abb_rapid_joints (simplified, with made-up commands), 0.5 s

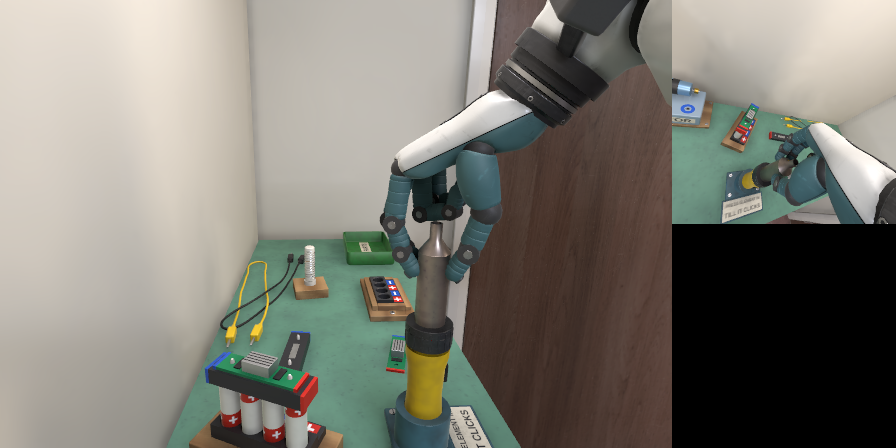R joints 19 -2 100 -35 -99 52, 470 -313 986, 0 0 -100, 44 -90 -1, 17, tips 16 31 123, 24 63 125, 6 63 124, -10 40 64, -21 39 58. Torso joints 441. Base. Camera 707 -95 1103, -52 -81 -27, -84 54 1
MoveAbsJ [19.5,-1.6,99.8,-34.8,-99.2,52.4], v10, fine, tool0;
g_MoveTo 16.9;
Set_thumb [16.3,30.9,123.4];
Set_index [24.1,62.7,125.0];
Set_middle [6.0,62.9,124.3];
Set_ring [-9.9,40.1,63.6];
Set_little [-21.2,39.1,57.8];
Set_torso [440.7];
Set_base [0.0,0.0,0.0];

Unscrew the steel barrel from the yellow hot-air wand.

MoveAbsJ [9.5,21.6,115.5,18.9,-86.6,9.1], v500, fine, tool0;
g_MoveTo 1.0;
Set_thumb [17.3,58.2,112.5];
Set_index [21.0,47.1,119.9];
Set_middle [5.2,49.2,119.2];
Set_ring [-9.8,40.0,59.1];
Set_little [-20.7,39.1,54.3];
Set_base [0.0,-0.1,0.0];
